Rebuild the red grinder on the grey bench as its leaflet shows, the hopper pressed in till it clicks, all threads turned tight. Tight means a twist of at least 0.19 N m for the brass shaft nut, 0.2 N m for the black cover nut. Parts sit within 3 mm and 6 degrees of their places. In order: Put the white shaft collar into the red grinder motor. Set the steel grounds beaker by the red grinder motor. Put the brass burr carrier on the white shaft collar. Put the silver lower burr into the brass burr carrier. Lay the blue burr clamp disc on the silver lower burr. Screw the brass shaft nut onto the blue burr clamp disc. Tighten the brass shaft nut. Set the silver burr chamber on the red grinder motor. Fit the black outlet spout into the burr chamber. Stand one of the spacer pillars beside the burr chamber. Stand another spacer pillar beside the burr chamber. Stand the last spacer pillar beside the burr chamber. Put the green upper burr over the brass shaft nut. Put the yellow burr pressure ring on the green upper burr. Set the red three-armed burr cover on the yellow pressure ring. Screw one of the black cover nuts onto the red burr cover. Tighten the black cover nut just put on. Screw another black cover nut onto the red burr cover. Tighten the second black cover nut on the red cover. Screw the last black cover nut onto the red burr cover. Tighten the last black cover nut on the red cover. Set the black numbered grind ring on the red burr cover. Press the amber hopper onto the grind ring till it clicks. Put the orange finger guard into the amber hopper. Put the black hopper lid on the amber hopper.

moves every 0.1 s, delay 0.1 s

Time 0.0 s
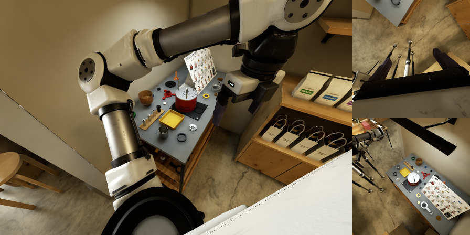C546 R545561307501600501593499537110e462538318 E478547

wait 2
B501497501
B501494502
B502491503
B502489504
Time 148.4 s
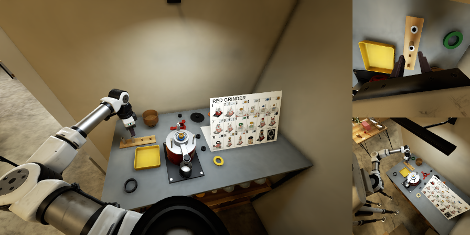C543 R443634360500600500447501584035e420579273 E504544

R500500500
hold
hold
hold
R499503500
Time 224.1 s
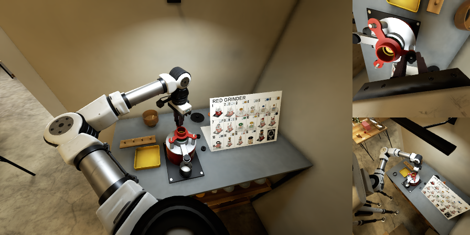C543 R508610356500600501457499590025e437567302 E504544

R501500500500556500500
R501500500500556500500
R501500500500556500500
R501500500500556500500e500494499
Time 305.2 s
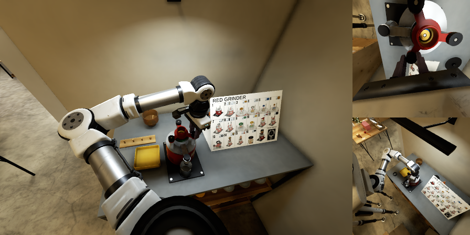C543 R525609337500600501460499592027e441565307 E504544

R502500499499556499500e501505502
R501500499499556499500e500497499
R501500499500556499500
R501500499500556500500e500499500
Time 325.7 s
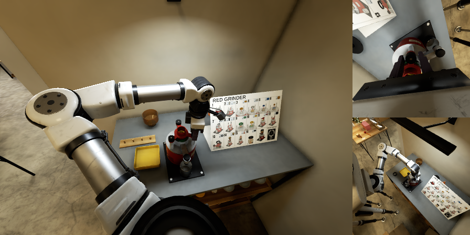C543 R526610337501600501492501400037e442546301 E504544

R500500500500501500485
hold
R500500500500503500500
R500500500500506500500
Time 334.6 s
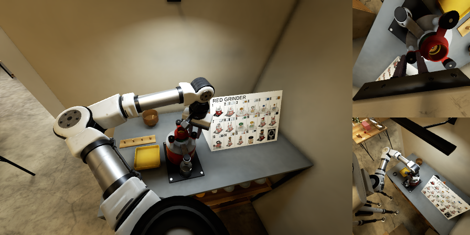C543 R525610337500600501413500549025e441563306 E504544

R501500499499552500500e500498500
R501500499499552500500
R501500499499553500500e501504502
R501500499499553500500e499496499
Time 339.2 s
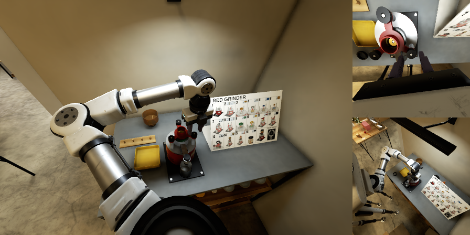C543 R525600337500600501592499539040e442557306 E504544

R500486501
R500494500
hold
hold
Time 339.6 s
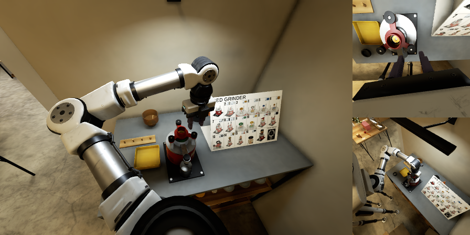C543 R525595337500600501592499538040e442555305 E504544

hold
B501499505
B504495518
B509490536
B512486550
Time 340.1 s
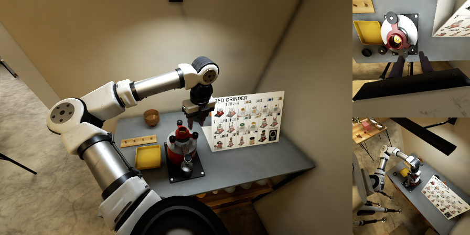C543 R525595337500600501592499538040e441556305 E504544

B514485555
B512486550
B509490536
B504495517
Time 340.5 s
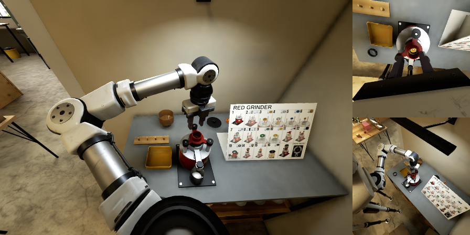C543 R525595337501600501592499539040e442555305 E504544

hold
hold
hold
hold
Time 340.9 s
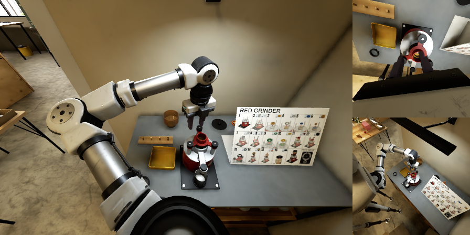C543 R525595337501600501592499539040e442556306 E504544

R495502498500501500536e495498494
R488503494499502500500e489495486
R476506489499504499500e480496474
R465510484498506499500e473506467
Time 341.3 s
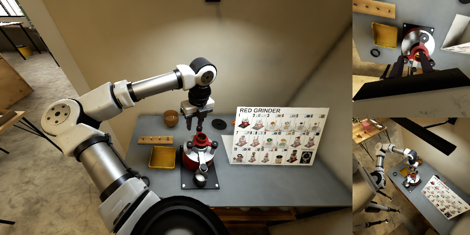C543 R522596335501600500593499537044e438554300 E504544

R455513479498508499500e467510455
R448515475497509499500e466509444
R445516473497510499500e468514439
R444516473497510500500e475506435
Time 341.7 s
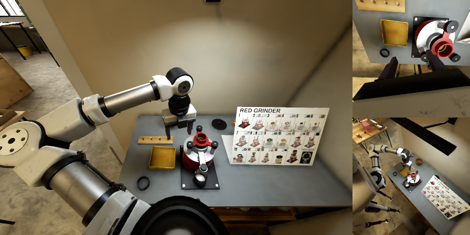C543 R502602326502600497597499525076e424559277 E504544

R447515475497509500500e481508438
R451513476497509500500e488503441
R456513478498508500500e493501445
R460512478498507500500e496504450
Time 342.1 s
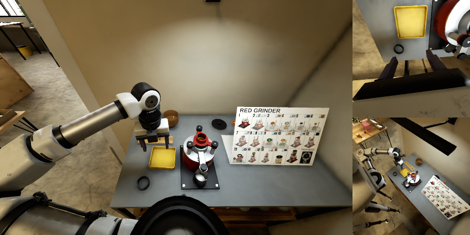C543 R483607317502600493599499513076e418561257 E504544

R466513474498507500500
R474516470498507501500
R486528474
R496540482499502500500
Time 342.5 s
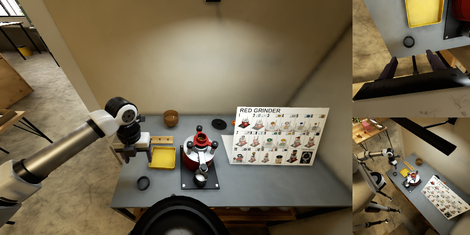C543 R467615304501600490600500502076e417568234 E504544

R500545490499501500500
R501544494
R501542496
R500538498
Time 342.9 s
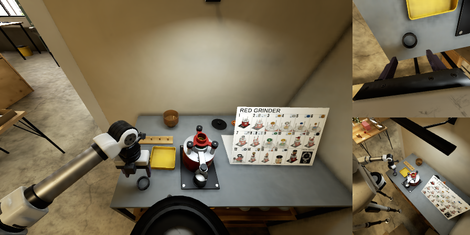C543 R467633300500599489600500501076e417578231 E504544

R500529499
R500520500
R500511500
R500505500
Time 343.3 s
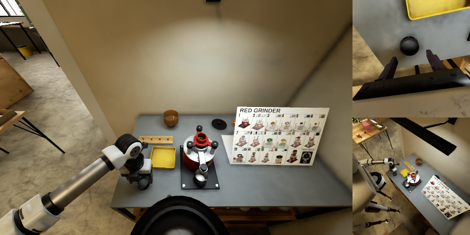C543 R467645300500599489600500501076e417583230 E504544

R500502500
hold
hold
hold
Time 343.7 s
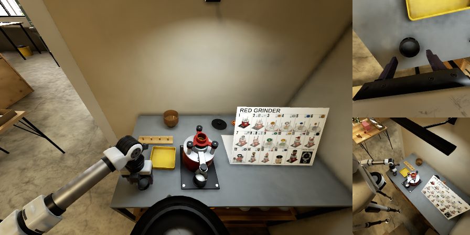C543 R467646300500599490600500501076e417583230 E504544

hold
R500504502
R499509504
R499516505500501500500
R498520505
R499518503
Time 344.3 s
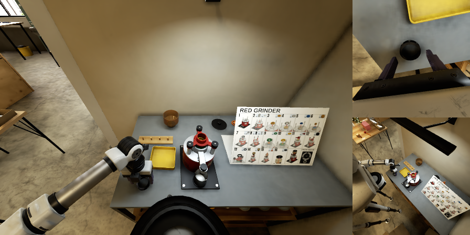C543 R467649301500599490600500501076e417584232 E504544

R500513501
R500507500
hold
hold
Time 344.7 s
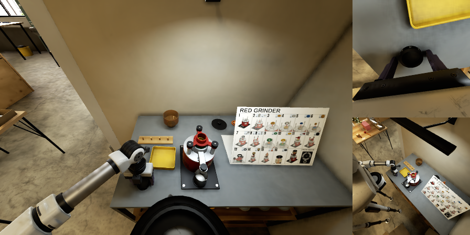C543 R466655302500599490600500500076e417587233 E504544

hold
R500500500500500500471
hold
hold
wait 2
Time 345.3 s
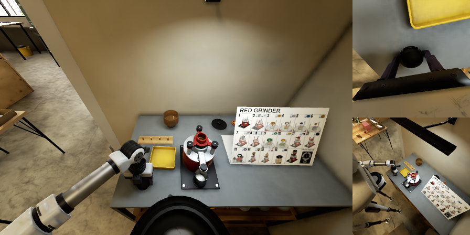C543 R466655302500599490600500500058e417587233 E504544

hold
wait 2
R500493500
R500485500e500496499
R500472500
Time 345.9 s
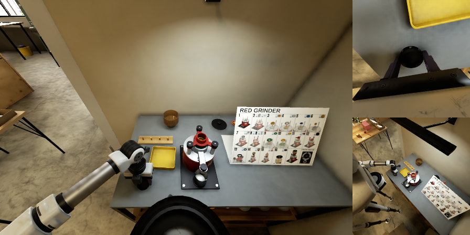C543 R466653302500599490600500500057e417586232 E504544

R501460502
R502448504
R505442508
R511441515
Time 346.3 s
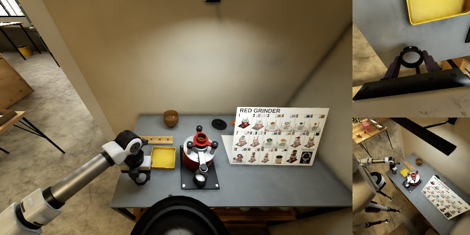C543 R467639303500599490600500500057e417579233 E504544

R518446523
R530457530
R543468532500499500500
R552473528
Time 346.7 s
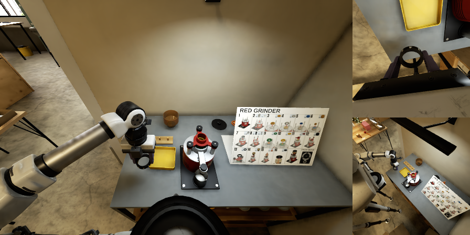C543 R477615313500599490600500500057e418564256 E504544

R555474522
R555474517
R554475516
R553478515e530475548
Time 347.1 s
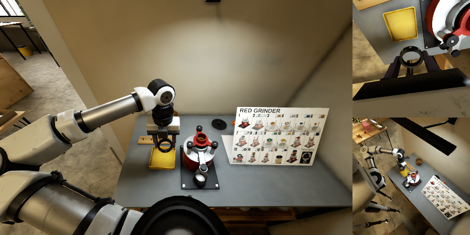C543 R500603322500599490600500501057e427553281 E504544

R551481515e532476543
R548485514e532481539
R544490513e531486535
R538498511e527496532
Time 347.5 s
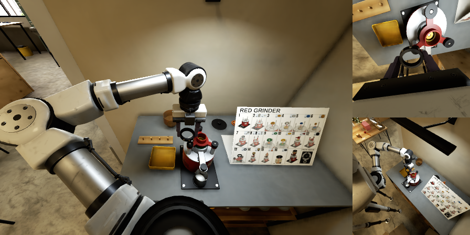C543 R519596327500599490600500501057e437545294 E504544

R531505509501500500500e522512531
R521512506e513517523
R511515503
R504511501
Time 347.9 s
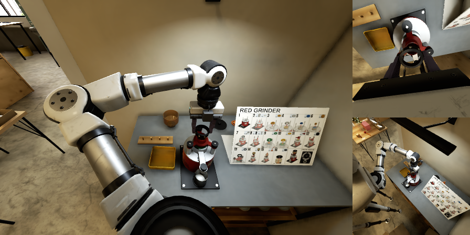C543 R532598331500600490600500501057e447547307 E504544

R501506499
hold
R499501500
hold
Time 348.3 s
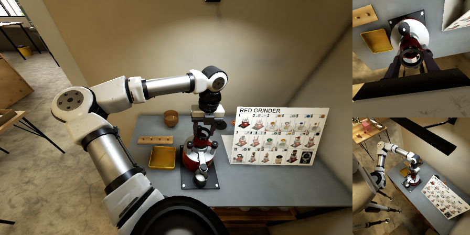C543 R533601331501600490600500501057e447549308 E504544

hold
hold
R500501500
R500503500
R499505501
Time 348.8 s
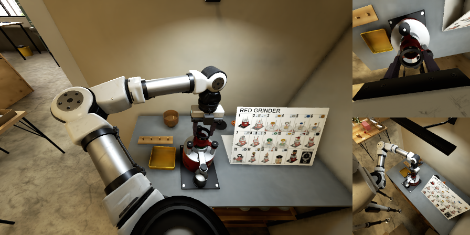C543 R533601331501600490600500501057e447549308 E504544

R499506501
R499505501
R499505501
R499505500
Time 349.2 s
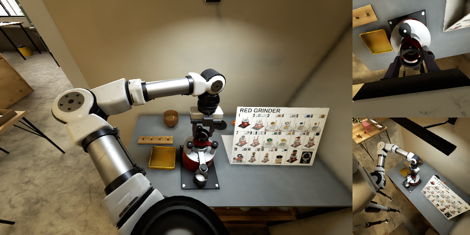C543 R532604332501600490600500501057e447551308 E504544

R500506500
R500506500
R500506500
R500505500
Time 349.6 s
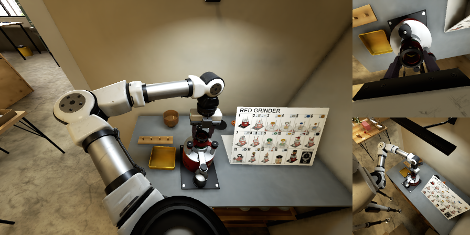C543 R532607332501600490600500501057e447552308 E504544

R500505500
R500506500
R500506500
R500506500
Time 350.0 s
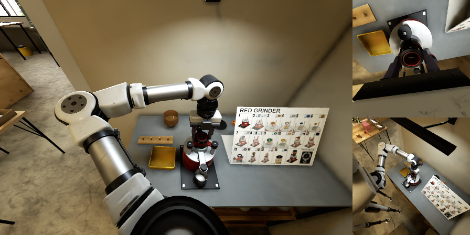C543 R532609332501600490600499501057e447553309 E504544

R500505500
R500504500
hold
hold
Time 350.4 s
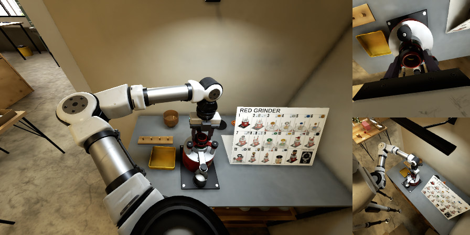C543 R532610332501600490600499501057e447554309 E504544

R500500500
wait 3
R500500500500500500540
R500500500500500500540
R500500500500500500540
R500500500500500500540
R500500500500500500534
hold
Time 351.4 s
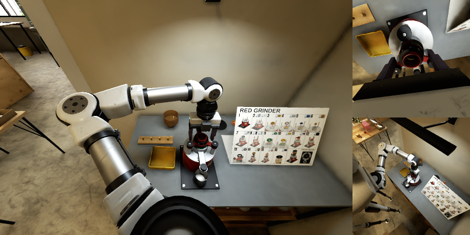C543 R532610332501600490600499501096e447554309 E504544

hold
hold
R500498500
R500492500
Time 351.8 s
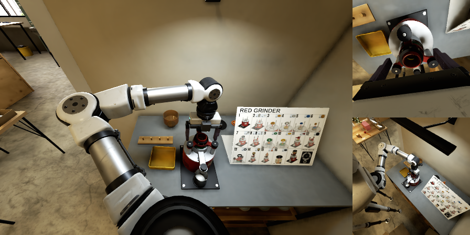C543 R532610332501600490600499501110e447554309 E504544

R497484505
R491477516501500500500
R484478528
R476489541502500500500
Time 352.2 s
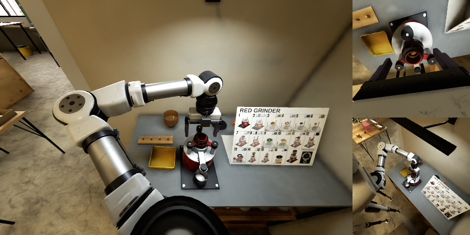C543 R530603336501600491600499501110e446551307 E504544

R471501549502500500500
R470510551503500500500
R470514551503500501500
R470517552503500501500
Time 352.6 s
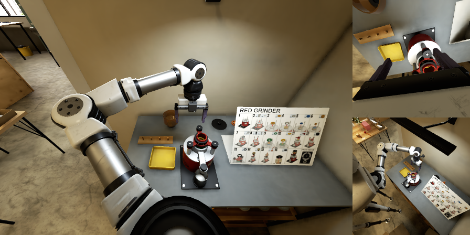C543 R518603356501600494600499501110e445556308 E504544

R470520553503500501500
R469523553503500500500
R471524550503500500500
R475524543503500501500
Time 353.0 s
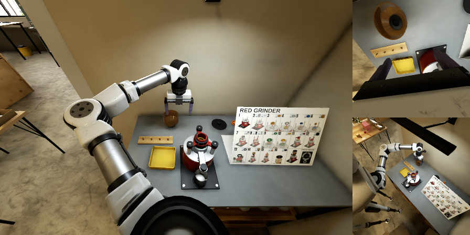C543 R507611375501600496600499501110e446561311 E504544

R481523534503500501500
R487521523
R493517513
R498511506
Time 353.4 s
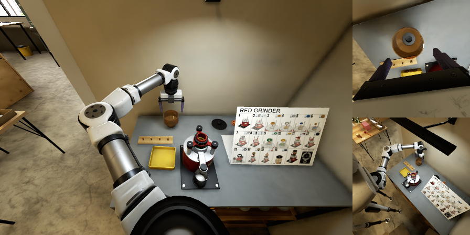C543 R498621391500600499600500501110e450567315 E504544

R500505502
R500502500501500500500
hold
hold
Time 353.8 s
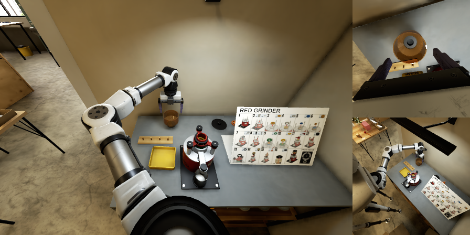C543 R498623392500600500600500501110e450568315 E504544

hold
hold
R499503502
R499508503
R499516504
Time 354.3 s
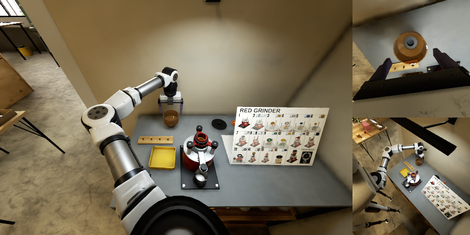C543 R497625392500600500600500501110e450569316 E504544

R499521504
R499524502
R499524501
R500518500
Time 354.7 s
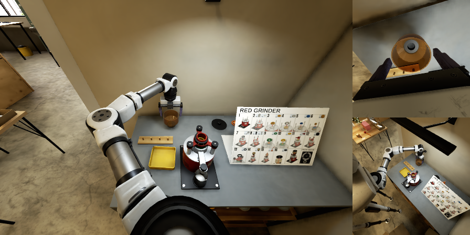C543 R497633393500600500600500501110e450572316 E504544

R500512500
R500506500
R500502500
hold
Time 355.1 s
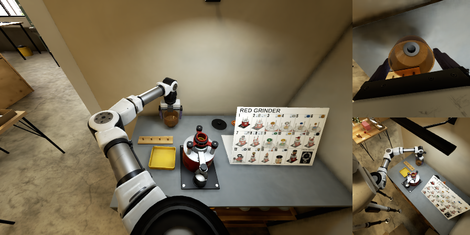C543 R497637393500600500600500501110e450575316 E504544

hold
R500500500500500500478
hold
hold
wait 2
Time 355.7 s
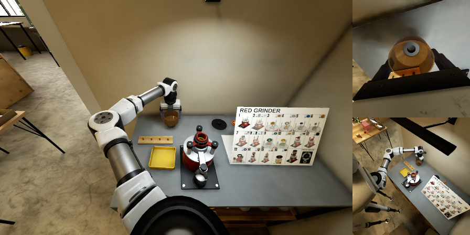C543 R497637393500600500600500501098e450575316 E504544

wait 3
R500493500
R500485500
R502471497
R504459493
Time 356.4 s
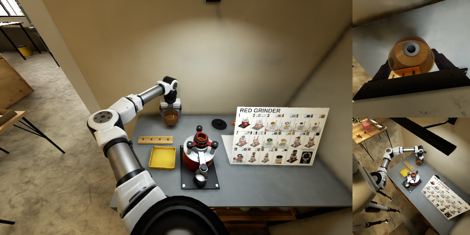C543 R497633393500600500600500501098e450572316 E504544

R509448485
R513444476
R519447468
R522452462
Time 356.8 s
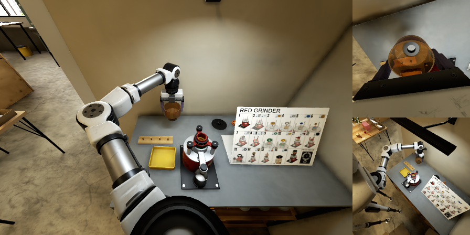C543 R500614387500600500600500501098e448563313 E504544

R525457457
R527461453
R528465452
R528469452
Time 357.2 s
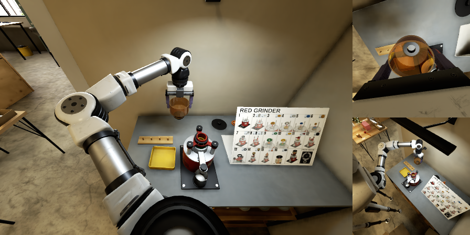C543 R512594367500600501600500501098e446550307 E504544

R527472454e500479489
R526475455500500499500e502479490
R525479456
R524484458
